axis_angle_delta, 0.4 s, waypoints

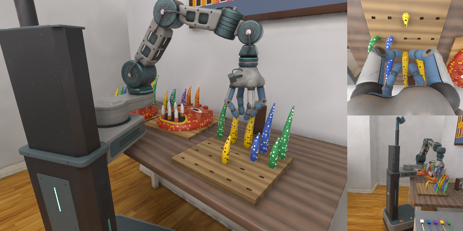R 166 -488 973, 0 0 -100, 94 35 0, 34, tips 0 -26 157, 26 0 158, 0 27 157, -26 0 158. Base. Camera -567 -506 1203, 88 34 -32, 35 -94 -3

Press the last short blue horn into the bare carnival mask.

position: -4.5 -4.5 -5.4; rotation: 0.17 -0.01 -0.99 0.4; thumb: 0.0 0.0 0.0; index: 0.0 0.0 0.0; middle: 0.0 -0.1 0.0; ring: 0.0 0.0 0.0
base: 0.0 0.0 0.0
